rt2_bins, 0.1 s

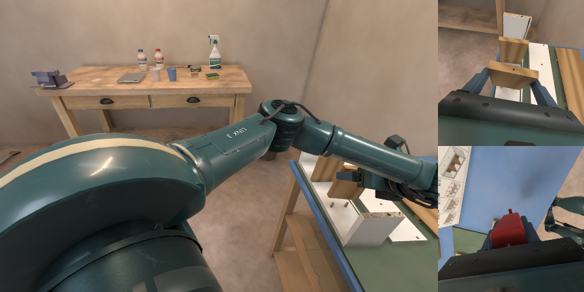R 462 -300 1013, 0 1 -100, -100 0 0, 42. L 613 201 966, 39 65 -66, 82 -57 -8, 88. Base. Head 58 36. Camera 77 74 1356, 43 69 -58, 84 -54 0

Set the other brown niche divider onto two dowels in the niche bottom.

0 128 128 128 128 128 128 181 129 128 127 128 126 131 75 128 128 128 128 128
